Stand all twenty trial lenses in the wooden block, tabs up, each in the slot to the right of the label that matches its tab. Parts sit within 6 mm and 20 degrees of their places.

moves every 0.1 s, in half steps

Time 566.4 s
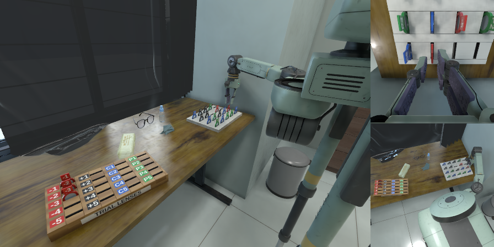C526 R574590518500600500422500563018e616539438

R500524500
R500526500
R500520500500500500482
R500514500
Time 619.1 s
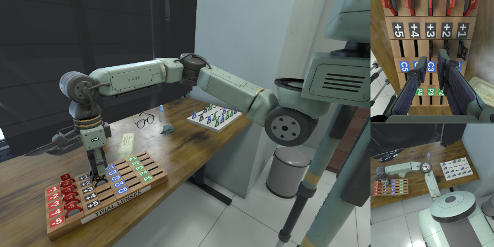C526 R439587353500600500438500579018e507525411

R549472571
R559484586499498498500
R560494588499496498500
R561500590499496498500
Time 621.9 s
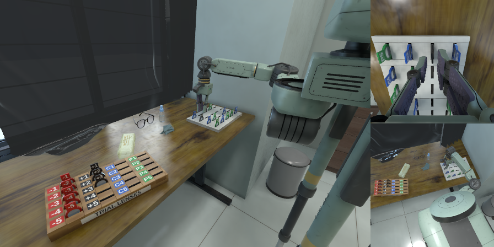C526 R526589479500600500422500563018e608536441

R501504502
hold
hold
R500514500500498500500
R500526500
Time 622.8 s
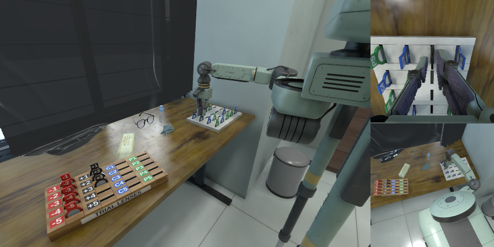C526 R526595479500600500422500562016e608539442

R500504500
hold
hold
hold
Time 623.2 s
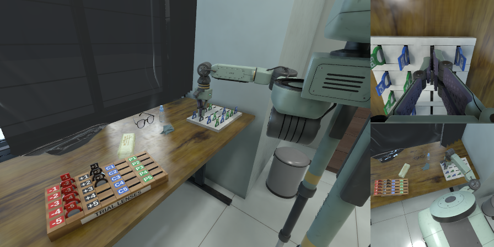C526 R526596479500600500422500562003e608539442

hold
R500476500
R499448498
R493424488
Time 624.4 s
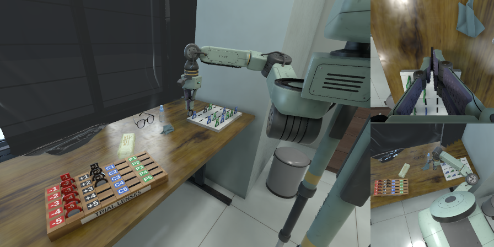C526 R507574448501600500424500565003e596524442

R444502407498506501500
R442500406498508501500
R441500405500508500500
R443500408500508500500
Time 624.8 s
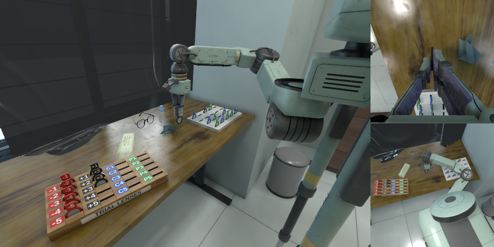C526 R494575427501600501428500569003e582520443

R442500406498510501500
R443500408498508501500e418496495
R443500408499508503500e411520499
R441500405499508503500e405518491
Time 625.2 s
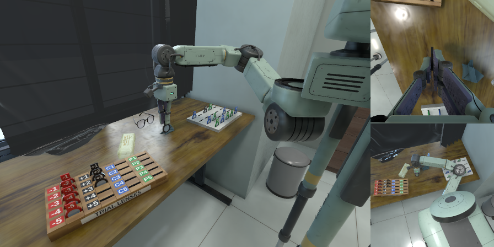C526 R481574406500600500433500574003e564519442

R442502406500508500500
R442500406500506500500
R442500406498506501500
R444500407
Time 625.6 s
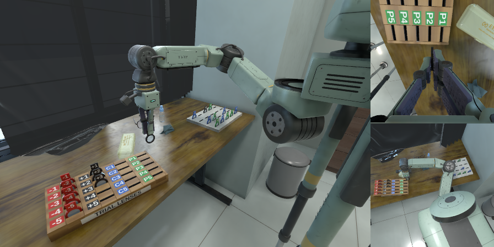C526 R468575386501600500437500577003e543518436

R442500406499504503500e404522460
R442500406e407528456
R442502406e411512443
R443500408500500500500
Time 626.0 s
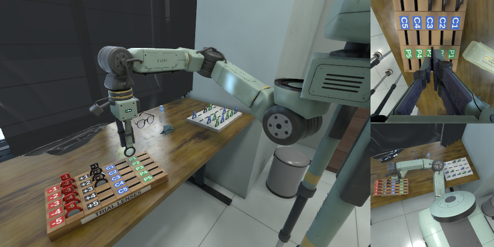C526 R455575364500600500438500578003e522521424

R445502412
R451506420
R459508436
R471510454
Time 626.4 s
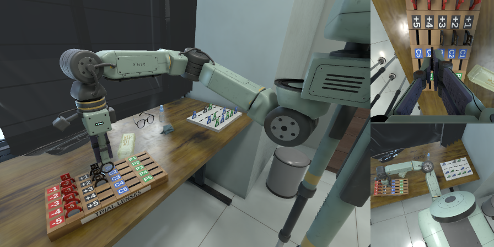C526 R445576348501600500438501579003e508521410

R482514474
R492510489
hold
hold
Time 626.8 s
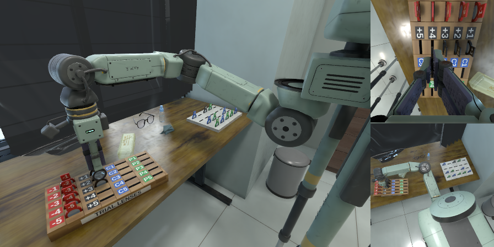C526 R442578343500600500438500578003e505522407

hold
hold
R500520500
R500540500
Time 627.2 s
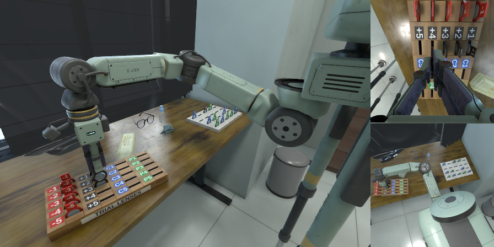C526 R442581343500600500438500579003e505523408

R500548500
R500544500
R501538502
R501532502
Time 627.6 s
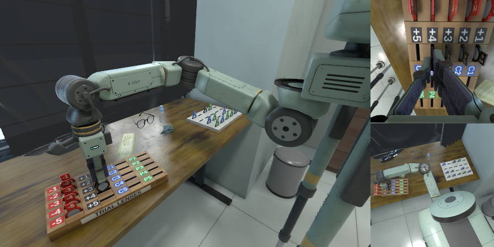C526 R442590343500600500438500578003e504527409

R500524500
R500518500500500500512
R500510500
hold
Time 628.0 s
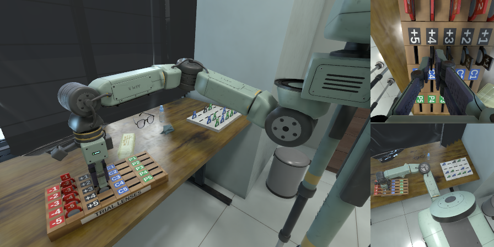C526 R442593343500600500438500578013e504529409

hold
hold
hold
hold
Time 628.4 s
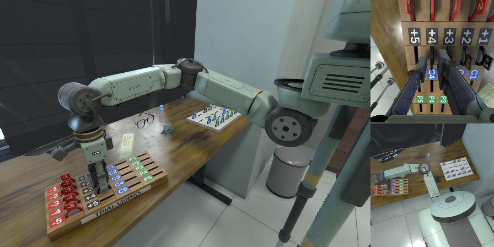C526 R442593343500600500438500578018e504529409

hold
hold
hold
hold
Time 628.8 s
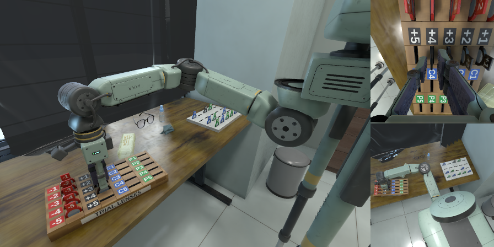C526 R442593343500600500438500578018e504529409

hold
hold
R503480505
R509460518
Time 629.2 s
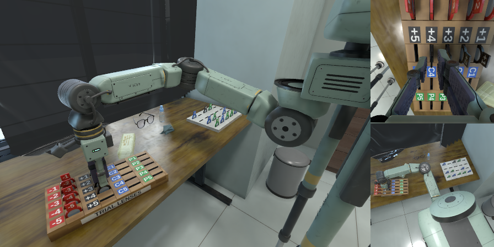C526 R442590344500600500438500579018e505528409

R527460547
R542468575
R550484591
R552494595
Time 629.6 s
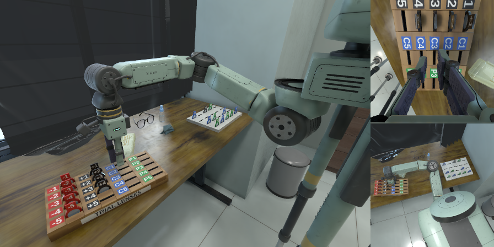C526 R452585361500600500438500578018e516524421

R553498596500498500500
R553500596500496500500
R552502595501496497500
R552500595501496497500
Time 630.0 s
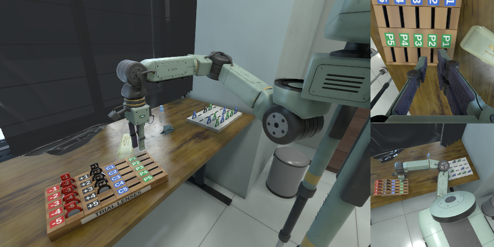C526 R463585382500600500436500577018e534525434

R552500595500494500500
R553500596500494500500
R553500596501494497500
R553500596501494497500
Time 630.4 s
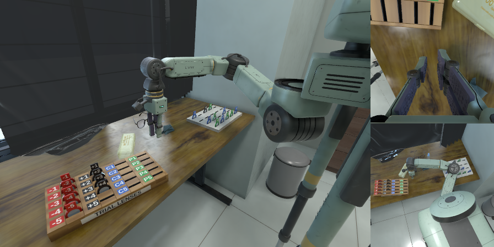C526 R475584403500600500433500574018e554527442

R551500593502494499500
R551500593502494499500
R553500596500492500500e578520511
R552500595500492500500e572522507
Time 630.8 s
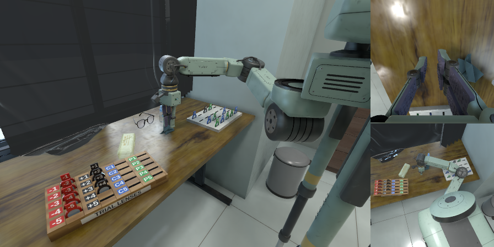C526 R487584424499600499429500570018e573530446

R552500595502494499500
R553498596502494499500
R552500595500494500500
R552500595502494499500
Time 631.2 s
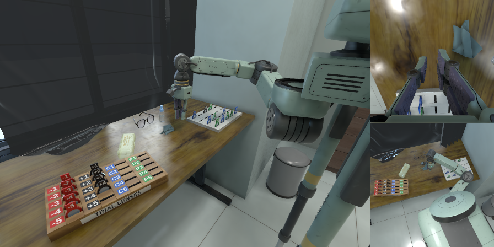C526 R498584445499600499425500567018e587533446

R553500596502494499500
R552500595
R551500593502496499500
R553500596502496499500
